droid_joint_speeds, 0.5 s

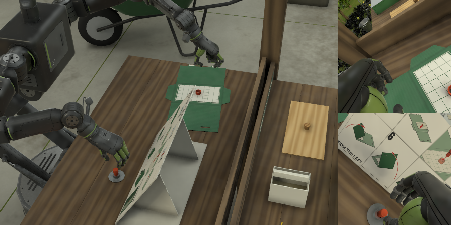R joints 81 82 -75 107 -101 61 -160, 478 -399 84, 0 1 -100, 99 13 0, 34, tips 15 22 124, 21 71 125, 4 71 125, -12 72 122, -28 74 109. L joints 102 32 -109 71 80 -54 54, 664 196 67, -2 -11 -99, -99 -12 4, 27, tips 16 -18 107, 16 -76 108, 6 -44 74, -10 -40 66, -22 -39 59. Torso joints 314. Base. Camera 1008 -1416 1248, -23 72 -65, 96 28 -4

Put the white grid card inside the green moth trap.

[0.00, 0.00, 0.00, 0.00, 0.00, 0.00, 0.00, 0.65, 0.000, 0.000, 0.000, 0.000, 0.000, 0.000, 0.000, 0.000, 0.000, 0.000, 0.000, 0.000, 0.000, 0.000, 0.000, -0.28, -0.40, 0.16, -0.78, 0.19, 0.10, -0.40, 0.72, 0.000, 0.000, 0.000, 0.000, 0.000, 0.000, 0.000, 0.000, 0.000, 0.000, 0.000, 0.000, 0.000, 0.000, 0.000, 0.000, 0.000, 0.000, 0.000]
